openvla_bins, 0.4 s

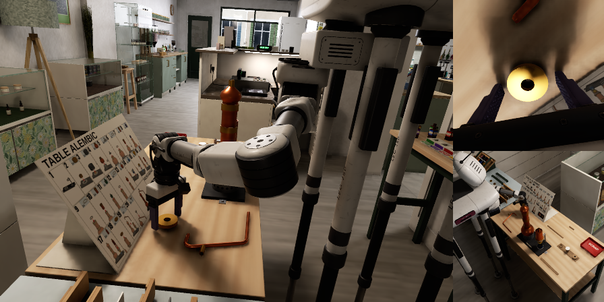R -173 194 848, -7 94 35, -56 25 -79, 80. Base. Camera 511, 6 -93 -35

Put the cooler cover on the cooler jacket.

128 128 128 128 128 128 126 128 128 128
